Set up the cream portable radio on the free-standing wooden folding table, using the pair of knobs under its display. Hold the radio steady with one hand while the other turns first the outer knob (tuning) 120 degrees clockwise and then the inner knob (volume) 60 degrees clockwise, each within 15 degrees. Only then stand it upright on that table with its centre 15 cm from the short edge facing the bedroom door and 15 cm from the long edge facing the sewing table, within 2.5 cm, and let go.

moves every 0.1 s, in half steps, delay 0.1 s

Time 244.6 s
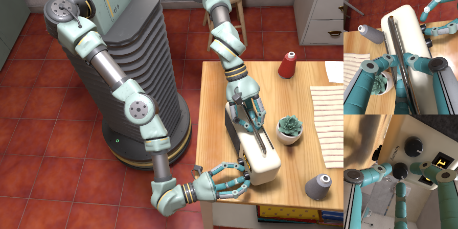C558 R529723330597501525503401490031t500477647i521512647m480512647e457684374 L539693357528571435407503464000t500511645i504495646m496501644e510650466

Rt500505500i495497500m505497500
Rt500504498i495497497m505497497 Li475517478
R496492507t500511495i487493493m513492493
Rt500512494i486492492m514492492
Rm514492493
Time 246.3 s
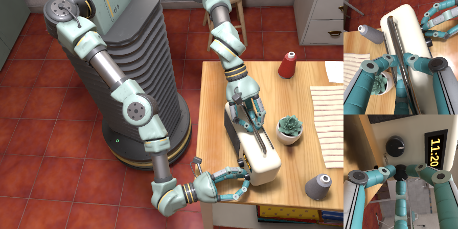C558 R530722330597500525517426435019t500482646i516509646m484509646e457682373 L539693357528571435407503464000t500511645i504495645m496501644e510650466

hold
hold
hold
hold
hold
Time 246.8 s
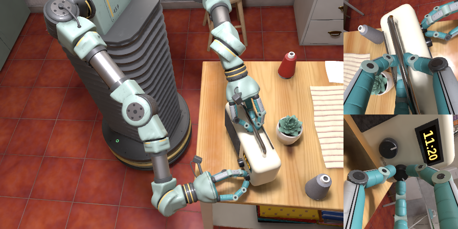C558 R530723330597500525520438424019t500482646i516509646m484509646e456682373 L539693357528571435407503464000t500511645i504495645m496501644e510650466

hold
R495492509
hold
hold
R495492509
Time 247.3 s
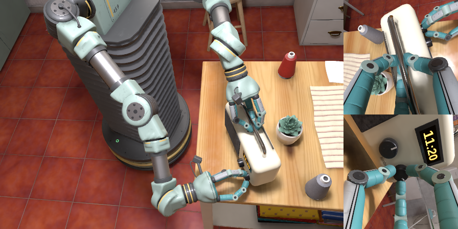C558 R530723330597500525520438424019t500482646i516509646m484509646e457682373 L539693357528571435407503464000t500511645i504495645m496501644e510650466

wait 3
Rt500506498i493496497m507495497
Rt500499500i499500500m501500500
R496492507t500498500i501501500m499501500
Rt500497500i502501500m498502500
Rt500497499i503502499m497502499
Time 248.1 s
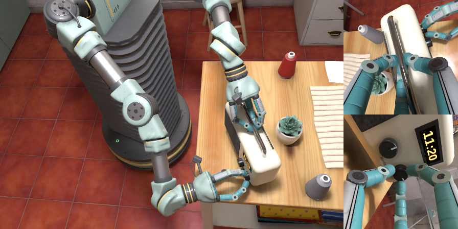C558 R530723331597500525520438424022t500481647i516509647m483509647e457682373 L539693357528571435407503464000t500511645i504495645m496501644e510650466

Rt500495500i505503500m496503500
hold
hold
hold
hold
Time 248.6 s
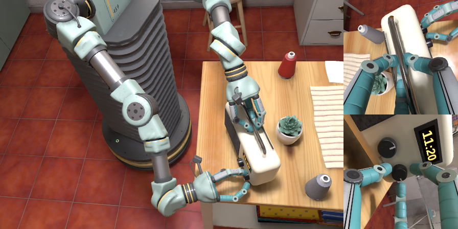C558 R530722330597500525520438424033t500475646i521512646m479512646e457682373 L539693357528571435407503464000t500511645i504495645m496501644e510650466

R496494507
hold
R497494509490500496500
R497494509473500491500
R497494509447500484500
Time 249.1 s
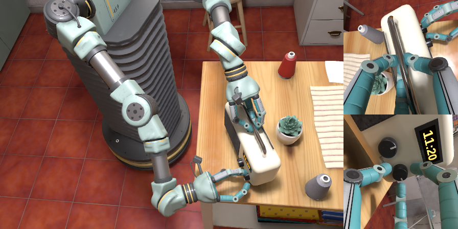C558 R530723330597500525520437425034t500475646i522513646m479513647e456682373 L539693357528571435407503464000t500511645i504495645m496501644e510650466

R497492509424500479500
R497492509416500476500
R497490509423502480500
R496492510443502485500t500505500i496498500m504497500
R495492509464502491500
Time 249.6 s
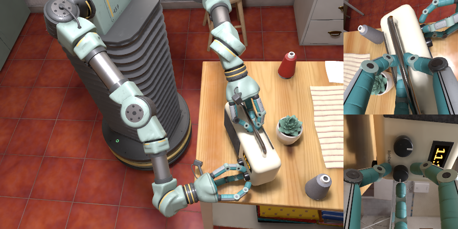C558 R530723330597499525508406467034t500475646i522513646m479513647e456684373 L539693357528571435407503464000t500511645i504495645m496501644e510650466

R495492509480500495500i496498500m504497500
Rt500505500i496497500m505497500
Rt500501500i499499500m502499500
R496494507500500500500t500505498i494496497m507496497
R496492507511500502500t500509496i489494494m512494494
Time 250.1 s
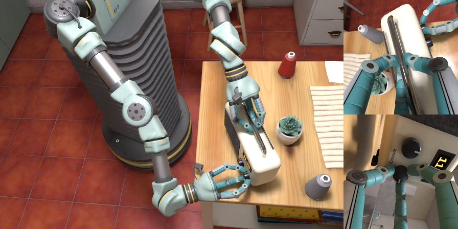C558 R530723331597499525505402478023t500481647i517510647m483510647e456684373 L539693357528571435407503464000t500511645i504495645m496501644e510650466

R496492507529500507500t500510496i488493494m513493493
R495492509554500512500m511494494
R495492509580498520500t500508496m511493494
R495492509591498522500m510493494
R496492507581498521500i489495494
